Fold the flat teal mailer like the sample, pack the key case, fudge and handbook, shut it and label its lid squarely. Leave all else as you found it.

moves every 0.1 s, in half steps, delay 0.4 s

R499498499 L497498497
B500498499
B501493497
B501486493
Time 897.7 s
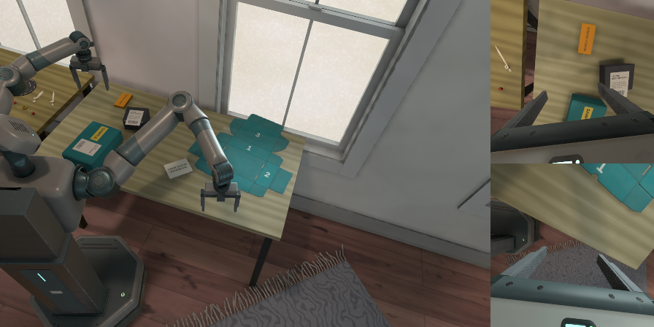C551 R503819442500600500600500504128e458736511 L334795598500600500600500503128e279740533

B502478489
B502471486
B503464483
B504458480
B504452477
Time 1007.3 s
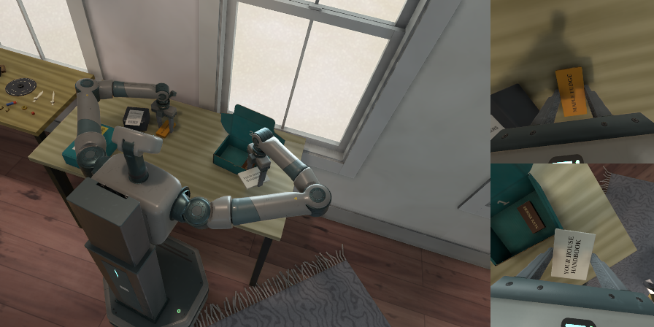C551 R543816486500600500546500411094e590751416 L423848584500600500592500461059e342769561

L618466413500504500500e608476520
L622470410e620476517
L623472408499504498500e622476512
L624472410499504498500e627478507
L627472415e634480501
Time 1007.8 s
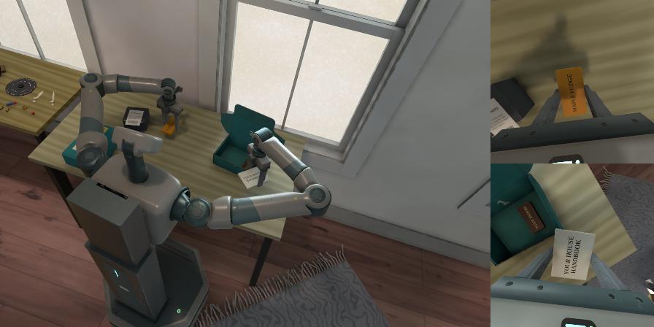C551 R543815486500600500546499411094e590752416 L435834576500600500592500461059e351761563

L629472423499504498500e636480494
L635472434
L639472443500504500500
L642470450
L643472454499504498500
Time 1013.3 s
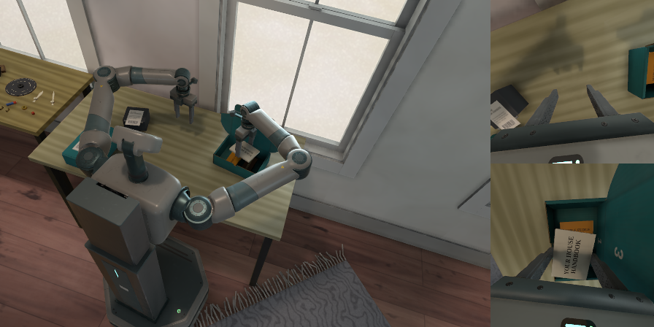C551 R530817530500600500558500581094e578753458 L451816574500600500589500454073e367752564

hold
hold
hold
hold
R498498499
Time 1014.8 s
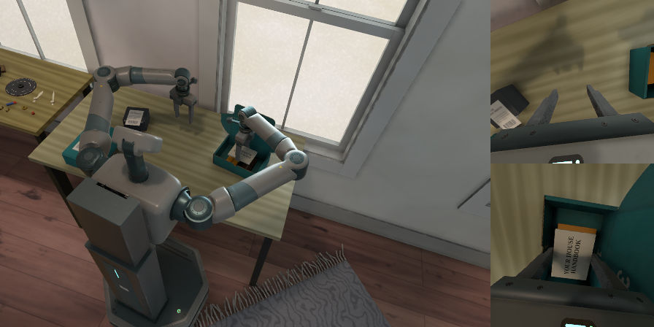C551 R529830533500600500545500589093e577761462 L451816574500600500589500454073e366752564

R499504498
hold
hold
R499496498
R499490498e499496502 L499492498e504494501
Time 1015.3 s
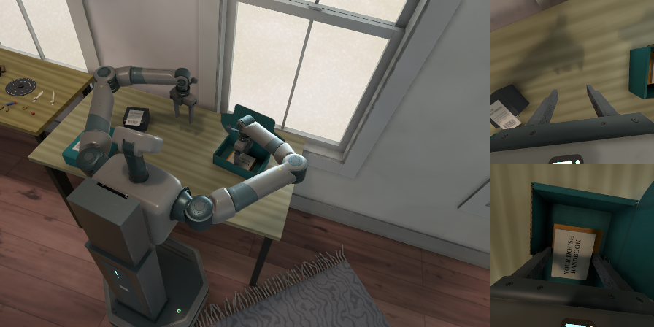C551 R529843533500600500545500589106e577766463 L451816574500600500589500454073e366752564

R499478498e499484502 L499480498e504482501
R499464498e499468502 L499464498e504468501
R499450498e499456502 L499448498e504456501
R498436499e499446502 L499434498e504446501
R498432499e497442503 L499430498e504442501
R498434499e497442505 L498434499e504442501
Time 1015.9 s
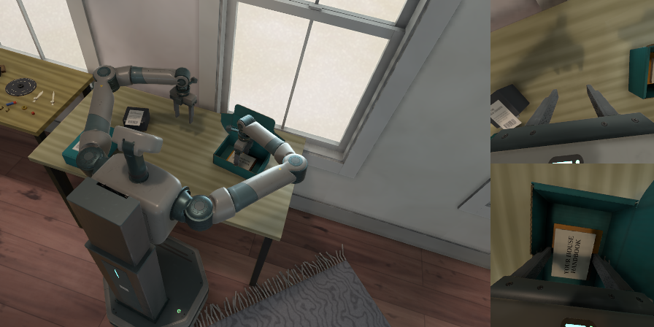C551 R529842533500600500545500589106e577766463 L451815574500600500589500454073e366751564

R499438498e497444505 L498440499e504444501
R499440498e499446502 L498442499e504446501
R499444498e499448502 L499444498e504448501
R499444498e499448502 L499444498e504448501
R499444498e497448505 L499442498e504448501
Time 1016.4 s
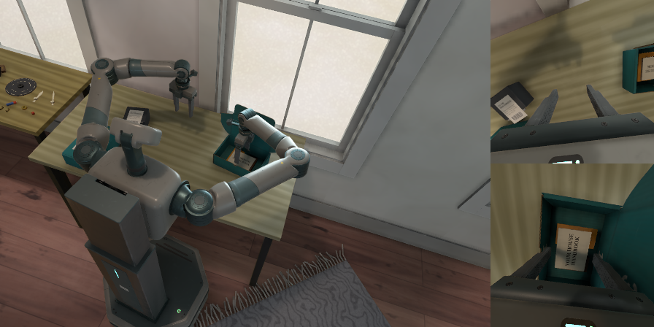C551 R529829533500600500545500589106e577753463 L451802574500600500589500454073e367738564

R499444498e497448505 L499442498e504448501
R499444498e497448505 L498444499e504448501
R498446499e497450505 L498448499e504450501
R498448499e497452505 L498448499e504452501
R498450499e497454505 L499450498e504454501
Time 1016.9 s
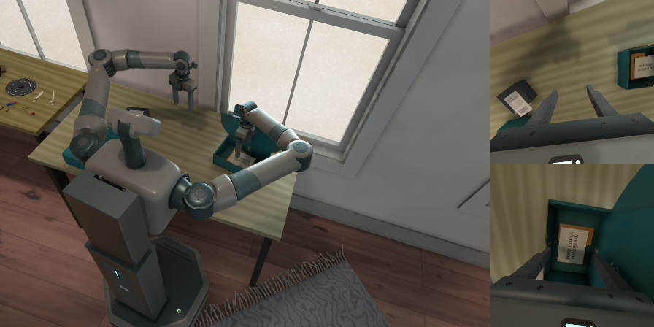C551 R529819533500600500545500589106e577744463 L451792574500600500589500454073e367730564

R499450498e499454504 L499450498e504454501
R499454498e499456504 L499454498e505456503
R499466498e499462504 L499466496e505464503
R499480498 L499480496
hold
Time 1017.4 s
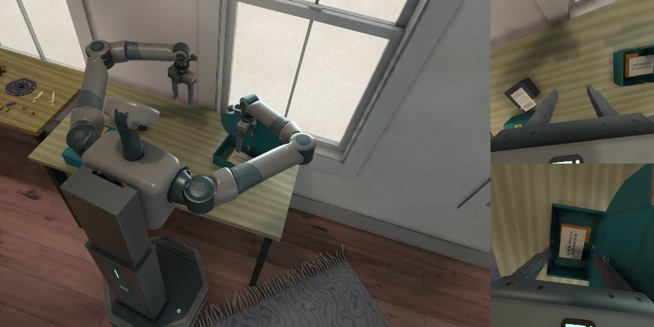C551 R529809533500600500545500589106e577734463 L451782574500600500589500454073e366719564

hold
hold
R505496461
R512496421
R521496388
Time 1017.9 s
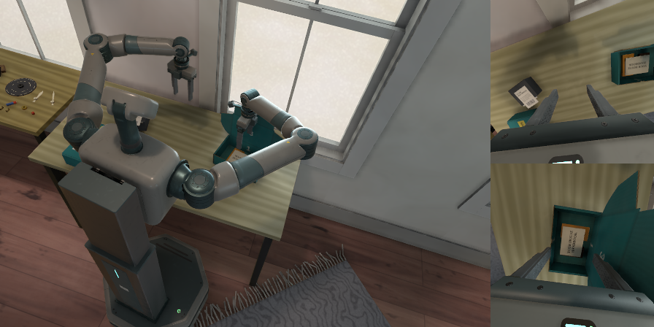C551 R529803533500600500545500589106e577727463 L451776574500600500589500454073e366712564

R523496381
R518498411
R508498450
hold
hold
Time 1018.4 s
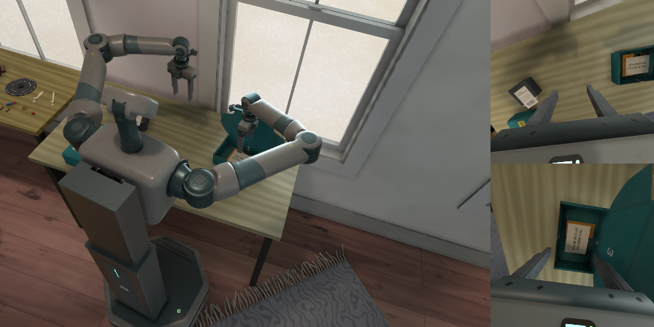C551 R531803524500600500545499589106e581727456 L451776574500600500589500454073e366712564

hold
hold
hold
B495494501
B488483502
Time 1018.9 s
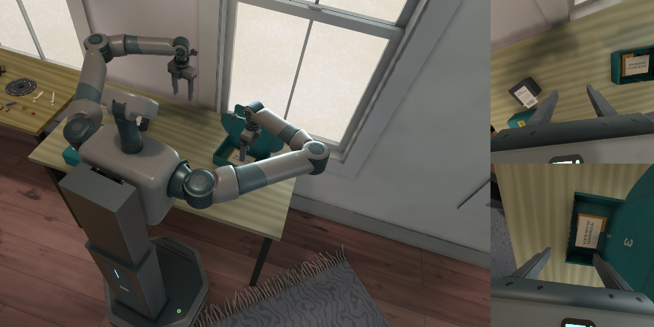C551 R533803513500600500545500589106e585727446 L451776574500600500589500454073e366712564

B479470504
B472459505
B466452506
B464448507
B465450507
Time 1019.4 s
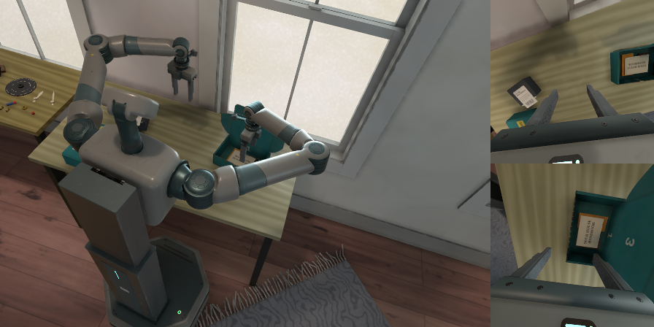C551 R534803510501600500545500589106e589727441 L452777571500600499589500455073e369712557

B468455505
B473463504
B481473503
B490486502
hold
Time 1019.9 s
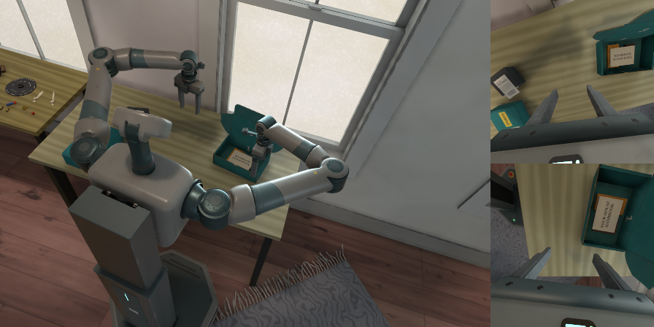C551 R547803488500600500543500590106e602727419 L463776547500600500590500457073e380711534

hold
hold
hold
hold
hold
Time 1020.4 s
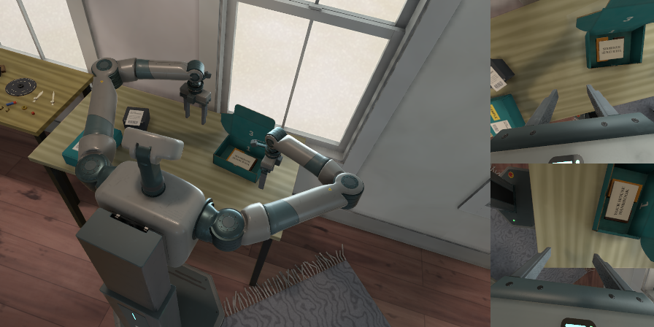C551 R554803476500600500542500591106e609727409 L470776534500600500591500458073e386712520

hold
hold
hold
hold
hold
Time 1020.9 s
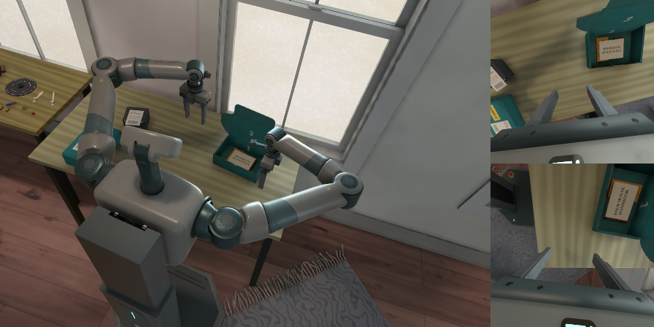C551 R554803476500600500542500591106e609727408 L470775534500600500590500457073e386711521

hold
R520480528501500504491 L509506518502522493497
R536460559504502507480 L519514541505542488493
R553442588505502511500 L527520559506560482500
R560436596505502513490 L533522566505566480496
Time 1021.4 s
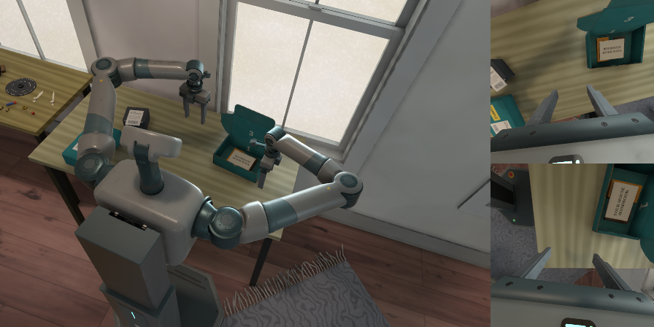C551 R553803476500600500542500591106e609727408 L469776534500600500591500458073e386711521

R565438599506502515500 L534522568507570480500
R565444601506502515490e472486559 L535520565507570480497
R566454603508502515500 L533520566509570479500
R567466609507502513489 L533520564509570479497e518544508
R569480610507502513500 L533520564509570477500
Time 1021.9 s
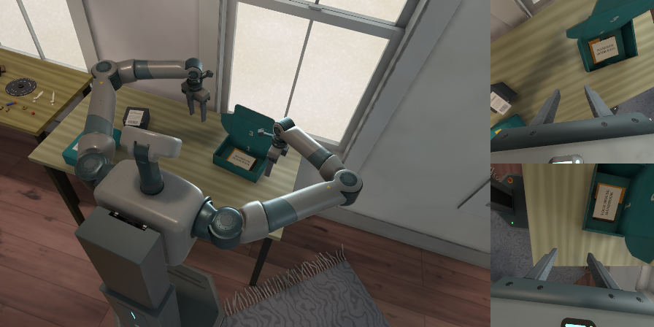C551 R561794490494600502543501590076e608725411 L473779543509600500573494432062e385717522

R570494612507504513491 L533520564507570478496
R569506610507504513500 L532520562507570478500
R564516605507504511500 L532520562507570480497
R540536583506502509500 L532520560509570479500
R514550556e439532586 L532518560509570479496
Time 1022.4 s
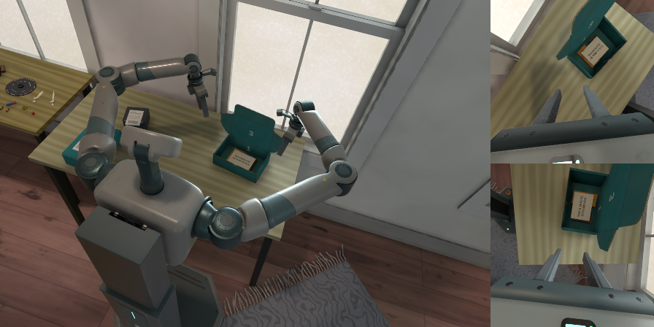C551 R574786511484599505544502590046e602724422 L480782557523597497532489406052e387725523

R499548529e454526561 L531520556509568479500
L531522550507566480500
L535536530506552484500
L537550509505536488500
L531546494
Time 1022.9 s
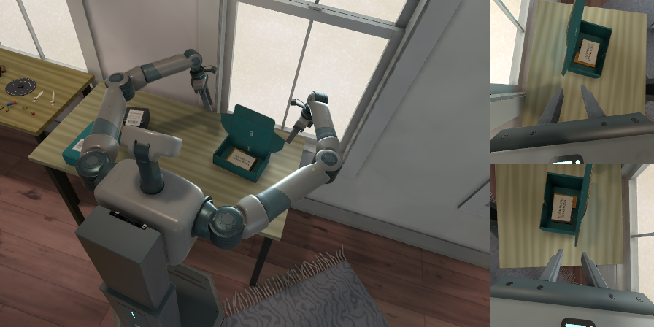C551 R583791529477597509545503589046e594729434 L486786570533593487483492402045e399731524

L518530491503508497500
hold
hold
hold
hold
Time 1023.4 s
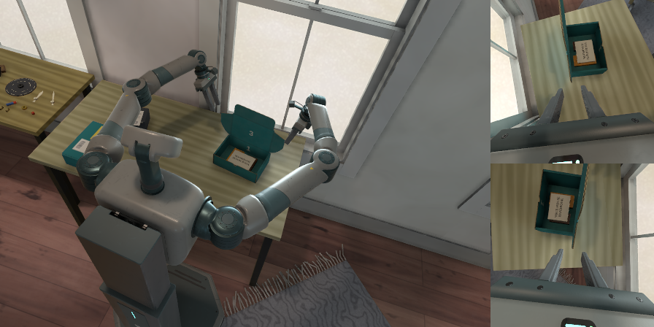C551 R583794530477597509545502589046e594729435 L492793576537591479456497410045e411736523

R486542502500500500494 L524538481502500500495
R471578507502502500490 L546572472502502500491e559540487
R463596509 L557588465
R469584510502502500488 L550576471502500500488
R481554505 L529546478
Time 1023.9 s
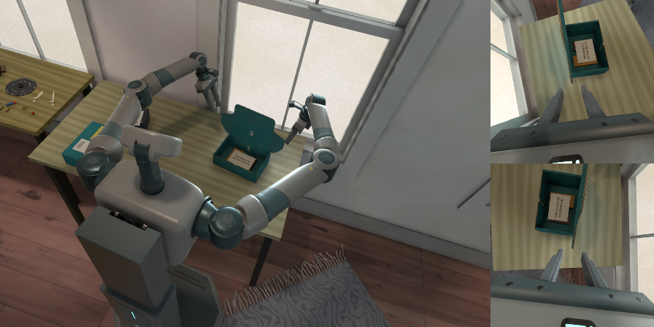C551 R583793530478597509545502589046e594729435 L493794576537591479455498411045e412737523

R488526501502500500476 L514524484502500500476
hold
L500502492
hold
R497502497500502500500 L500502494500496502500
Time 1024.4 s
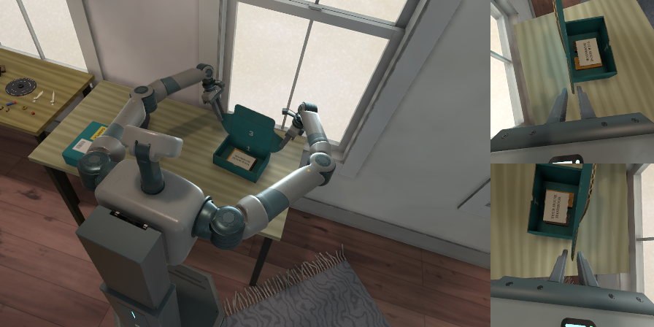C551 R578808533478597510546501589024e593737437 L502808572537591480454499411024e416743522

R493502489500520500500 L499502488500480502500
R487502483500538500500e499500502 L495502481502460501500
R481502476500560500500e510494489 L494502469502438501500
R474502472500576500500e514490482 L494502460502422500500
R468502471498586500500e509488487 L499502455500414500500e422500503
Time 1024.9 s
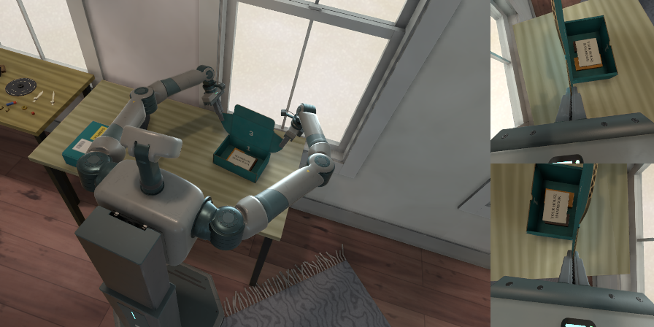C551 R577809533478597511546501589002e593737437 L502808571537591480454499411002e417744522

R464502474498590500500 L502502452500410500500e443488502
R462502479498590500500 L508502452500410500500e467490500
R461502483498590500500 L514502451500410500500e491516498
R459502486498590500500 L519504452500410500500e515554494
R455504487502592500500 L523506451503408497500e534588489
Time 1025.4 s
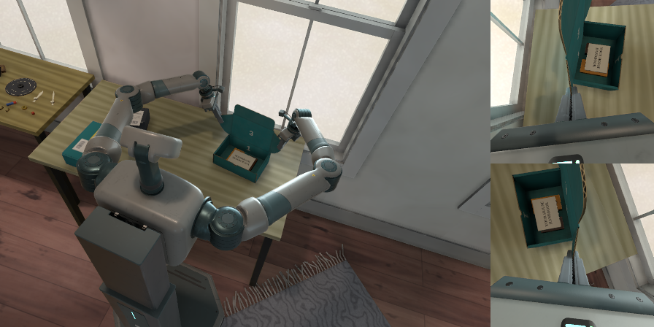C551 R574809529484597519576500565002e598735429 L500808567542591497492500400002e399744523

R451508486508594498500e472528542 L526508448507408494500e549616481
R447512487516598498500e471568540 L530512447513404486500e566642469
R446516489524600498500e463608542 L532518448518402481500e582650458
R454520489532588496500e462618539 L527522452523412478500e572630457
R465524484537560493500e474600519 L514526459528442474500
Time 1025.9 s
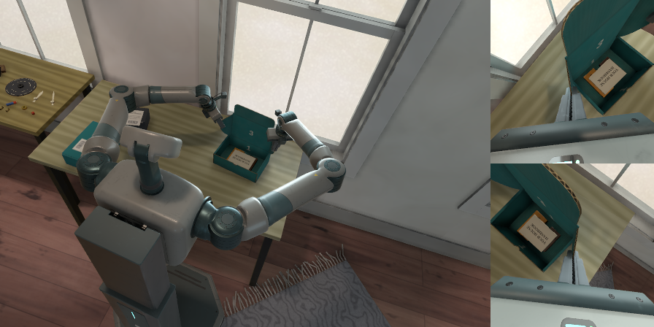C551 R566809526498597525600500509002e600731427 L502808558536591522552501414002e396746523

R476528479540530488500 L501530465535470475500
R485530475541512483500 L493534471540490477500
R487532474540502479500 L487536472542498479500
R491534473540496477500 L486538477543504483500
R494536475539490476500 L484540479544510485500
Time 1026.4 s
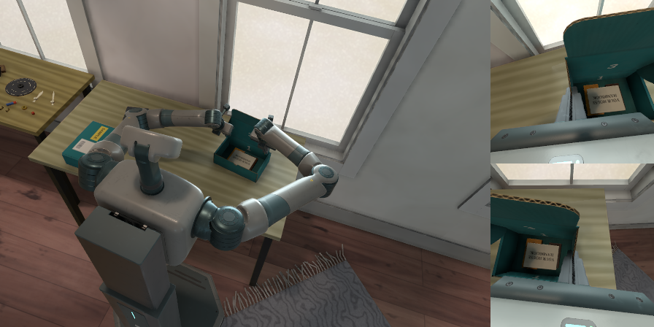C551 R557811524520591536586501450002e597747430 L507811549524581553592499460002e409771517

R498536476538488472500 L485540483546512486500e436556469
R497532480531488476500 L486536485541512490500e444544473
R498520486521492484500 L491526488
hold
hold
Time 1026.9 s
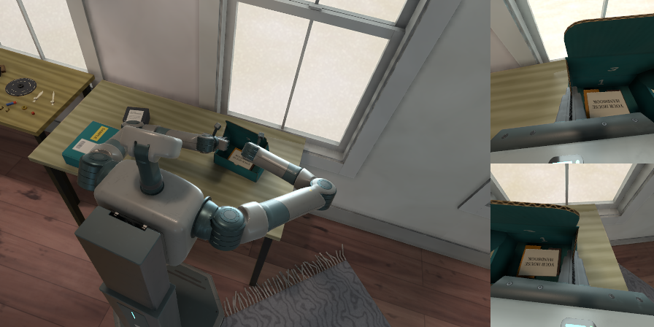C551 R554818520533573559585504448002e598759423 L505817545534559573592496461002e401784511

R499500496
hold
hold
hold
R506500499500498500522
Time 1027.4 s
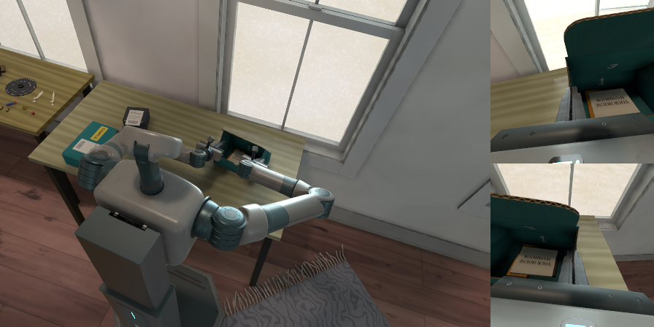C551 R554822518537560571588501453002e598766419 L503822544540544580590499456002e395790507

R509500494500496498526
R496496462497492495500e506490499
R477488427494486493500e510486491
R479466419487476491500
R498446435480468487500
R529424470473460484500
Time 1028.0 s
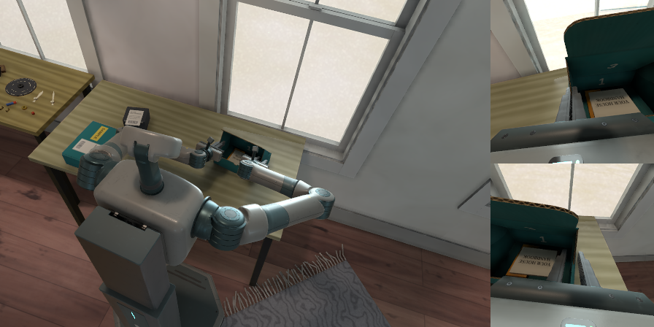C551 R554821518537560571589500454028e599766419 L503822544541543580590499455002e395790507

R551414499468454481503
R561404520464448480500e529362478
R555402531462444479505
R532404537459440477500
R509412543457436476506
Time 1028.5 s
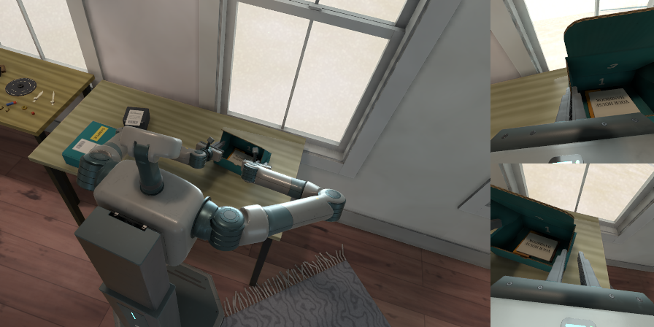C551 R554813507528565570595489472029e605757412 L503822543541543580590499455002e395790507

R491418544454432475500
R479424547454432475508
R460432547454430475500
R444446547454432475512
R420464549455432476500
